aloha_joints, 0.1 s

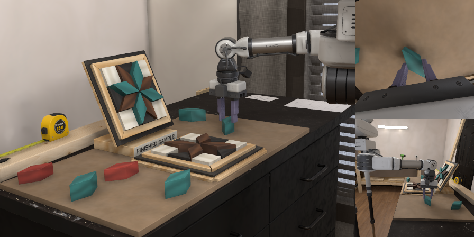R joints 78 97 -92 103 -84 87 -62, 689 -231 60, 0 -1 -100, -100 7 0, 37. Torso joints 690. Base. Camera -95 1076 460, 58 -77 -25, -80 -59 -4
[1.367, 1.696, -1.601, 1.791, -1.463, 1.521, -1.080, 0.34, 0.690, 0.000, 0.000, 0.000]

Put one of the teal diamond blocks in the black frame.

[1.369, 1.708, -1.585, 1.799, -1.449, 1.533, -1.113, 0.29, 0.690, 0.000, 0.000, 0.000]
